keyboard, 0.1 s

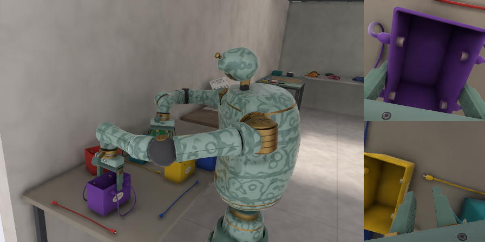R -66 526 1222, -1 99 -17, -100 0 2, 25. L -248 586 948, 0 100 -1, -85 0 52, 90. Base. Camera 688, 2 31 95, 100 -6 0

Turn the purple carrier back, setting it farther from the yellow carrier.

L> f4 x3
